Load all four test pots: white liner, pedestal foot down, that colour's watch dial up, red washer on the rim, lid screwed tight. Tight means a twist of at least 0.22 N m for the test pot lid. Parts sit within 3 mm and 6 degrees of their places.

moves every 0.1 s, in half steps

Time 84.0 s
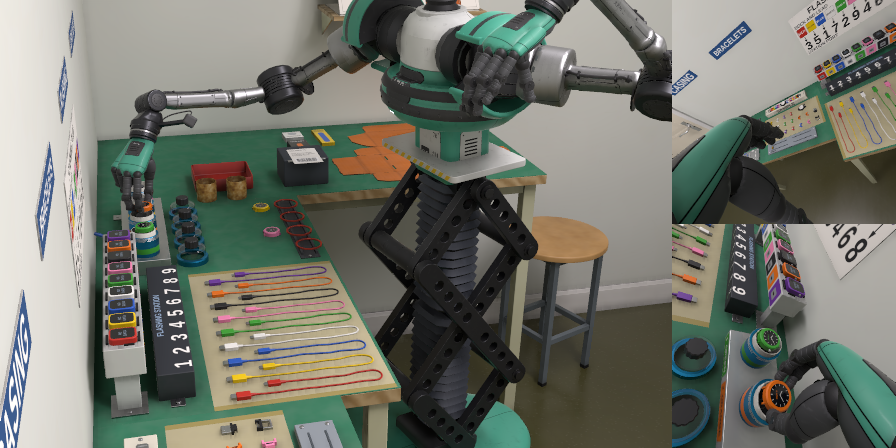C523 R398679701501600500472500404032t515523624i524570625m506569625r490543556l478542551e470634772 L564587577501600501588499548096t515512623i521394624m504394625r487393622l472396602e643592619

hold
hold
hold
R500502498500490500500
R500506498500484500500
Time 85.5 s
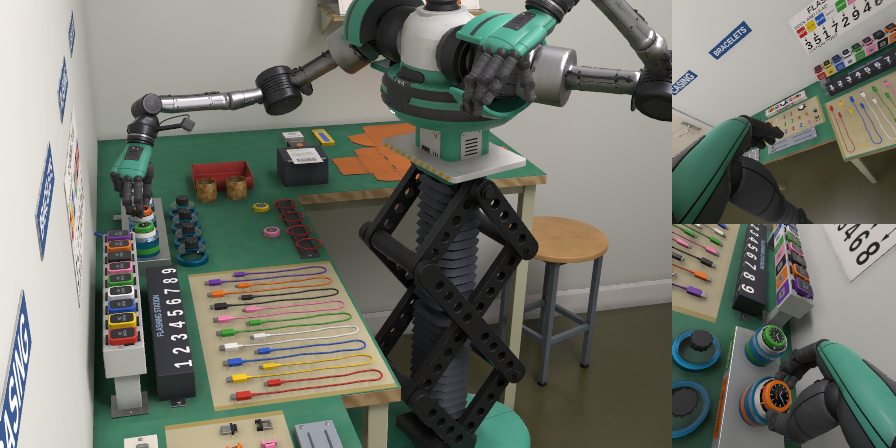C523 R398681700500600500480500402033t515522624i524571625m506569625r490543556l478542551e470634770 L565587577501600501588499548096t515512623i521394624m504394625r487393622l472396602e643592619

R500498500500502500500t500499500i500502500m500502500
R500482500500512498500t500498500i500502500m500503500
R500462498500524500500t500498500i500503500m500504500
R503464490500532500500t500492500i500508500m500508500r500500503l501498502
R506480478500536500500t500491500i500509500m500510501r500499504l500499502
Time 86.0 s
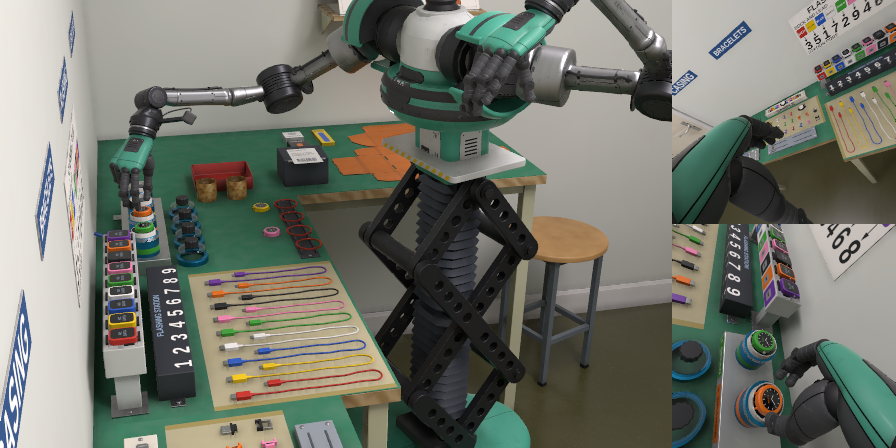C523 R398676700500600500467500406042t515518625i524575625m506574625r490542556l478542551e470634773 L564587577501600501588499548096t515512623i521394624m504394625r487393622l472396602e643592619

R507492471500538500500r500498507l500499504
R507498467500540500500m500504500l500499503
R507500467500540500500r500500504l501497504
R507498469500540500500r500500502l501498503
R507498469500542500500r500500502l501500504
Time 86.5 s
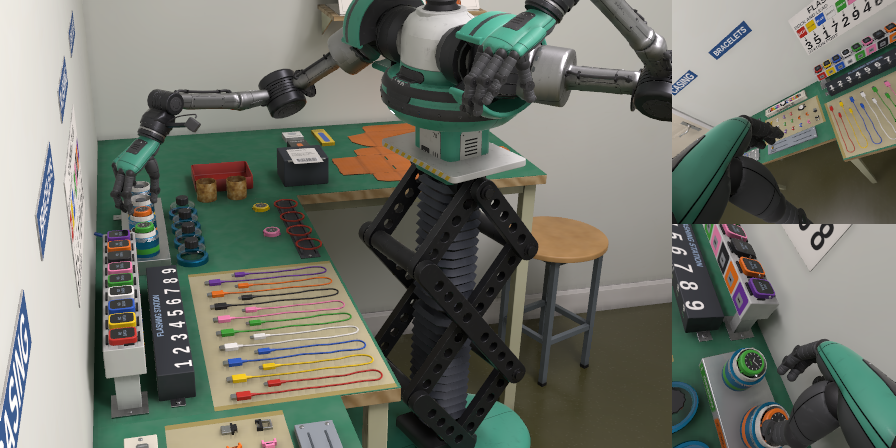C523 R400675692500600500436500423056t515511624i524582625m506582625r490541564l479538557e472637771 L565587577501600501588499548096t515512623i521394624m504394625r487393622l472396602e643592619

R507500469500542500500l501500502
R507502467500540502500r500500502
R507502467500540502500l500500501
R507504467500540500500
R507504469500540500500
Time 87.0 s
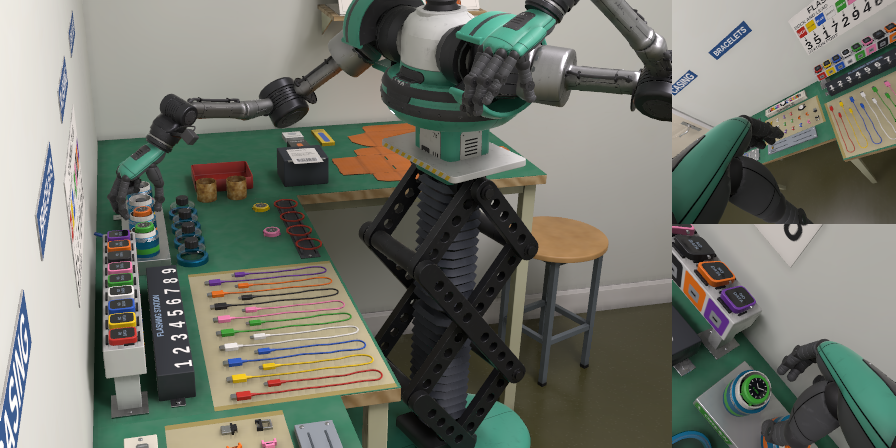C523 R402675683500600500413500451056t515511624i524582625m506582625r490541566l479539560e473640763 L565587577501600501588499548096t515512623i521394624m504394625r487393622l472396602e643592619

R507510473500534500500
R506512477500524500500
R503510486500512500500
hold
R500500500
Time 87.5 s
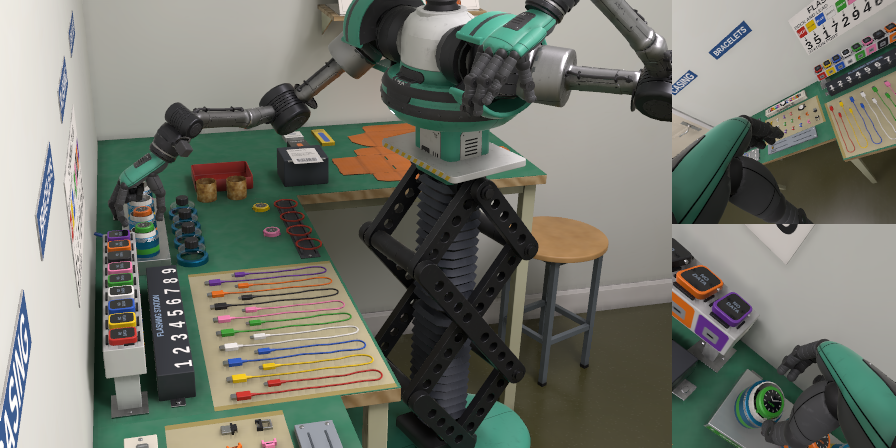C523 R403677679500600500405500468056t515511624i524582625m506582625r490541566l479539560e474642756 L565587577501600501588499548096t515512623i521394624m504394625r487393622l472396602e643592619

hold
R502500500
R500508500
R500516500
R498518500
R496512500
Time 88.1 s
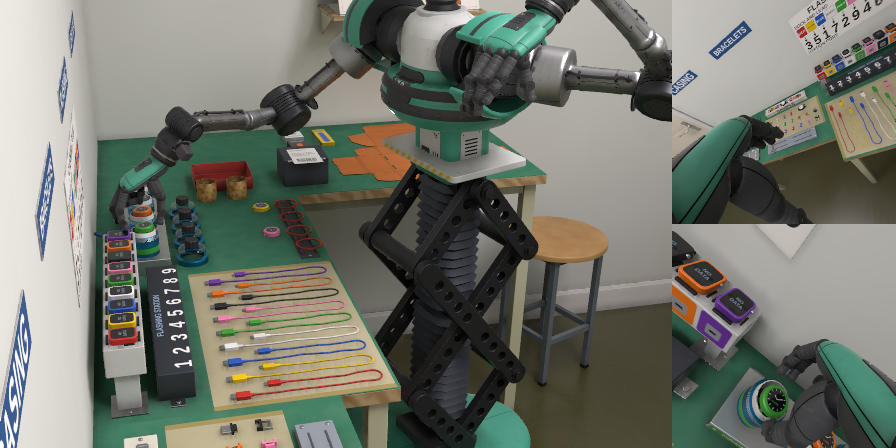C523 R403680679500600500405500468056t515511624i524582625m506582625r490541566l479539560e474642756 L565587577501600501588499548096t515512623i521394624m504394625r487393622l472396602e643592619

R494506499
R494500497
R494500497
R494500497
hold
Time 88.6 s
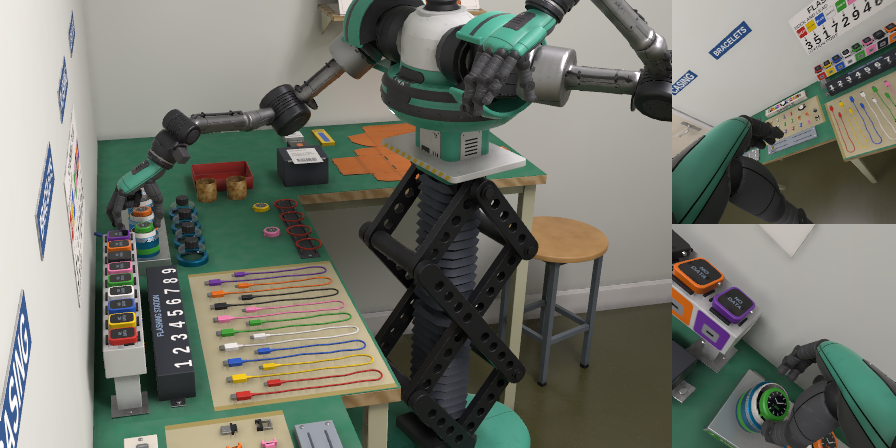C523 R401681678500600500405500468056t515511624i524582625m506582625r490541566l479539560e474642755 L565587577501600501588499548096t515512623i521394624m504394625r487393622l472396602e643592619

hold
R504498502
R506498503
R506500503
Re496496504
